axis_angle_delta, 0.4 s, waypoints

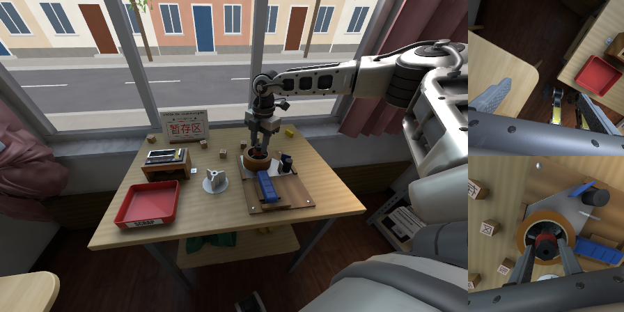R 489 -307 95, 0 0 -100, -96 -27 0, 39. L 480 302 272, 0 0 -100, 0 -100 0, 110. Base. Head -25 40. Camera 117 -36 426, 70 -32 -64, -42 -91 0

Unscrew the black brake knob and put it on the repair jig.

right position: 0.0 0.0 0.0; rotation: -0.08 0.20 0.98 0.1; gripper: 1.9
left position: 0.0 0.0 0.0
